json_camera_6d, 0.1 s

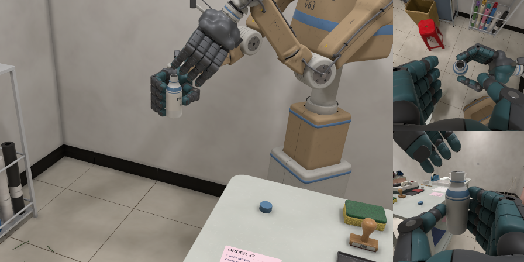R -73 -100 1255, -1 45 -89, -100 -5 -1, 43, tips 0 -38 180, 43 30 183, 14 30 183, -14 30 183, -43 30 183. L -18 -196 1186, -62 70 36, 1 -45 90, 83, tips 0 56 180, 43 -53 183, 14 -53 183, -14 -53 183, -43 -53 183. Camera 638, 5 -89 -45
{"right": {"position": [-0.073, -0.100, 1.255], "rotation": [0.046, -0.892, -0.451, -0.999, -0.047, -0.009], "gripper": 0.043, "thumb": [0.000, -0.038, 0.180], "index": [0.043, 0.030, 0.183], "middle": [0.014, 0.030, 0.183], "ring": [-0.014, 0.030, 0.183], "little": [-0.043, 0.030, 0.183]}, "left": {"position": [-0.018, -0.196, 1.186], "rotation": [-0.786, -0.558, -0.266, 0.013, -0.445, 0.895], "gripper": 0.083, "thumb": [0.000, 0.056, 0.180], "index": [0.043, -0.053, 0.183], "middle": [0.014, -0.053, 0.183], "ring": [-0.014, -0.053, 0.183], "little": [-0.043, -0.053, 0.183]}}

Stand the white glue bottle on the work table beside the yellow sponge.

{"right": {"position": [-0.073, -0.100, 1.254], "rotation": [0.046, -0.892, -0.450, -0.999, -0.047, -0.009], "gripper": 0.027, "thumb": [0.000, -0.014, 0.173], "index": [0.043, 0.017, 0.179], "middle": [0.014, 0.019, 0.180], "ring": [-0.014, 0.019, 0.180], "little": [-0.043, 0.019, 0.180]}, "left": {"position": [-0.019, -0.192, 1.187], "rotation": [-0.783, -0.559, -0.272, 0.013, -0.452, 0.892], "gripper": 0.082, "thumb": [0.000, 0.055, 0.180], "index": [0.043, -0.052, 0.183], "middle": [0.014, -0.052, 0.183], "ring": [-0.014, -0.052, 0.183], "little": [-0.043, -0.052, 0.183]}}
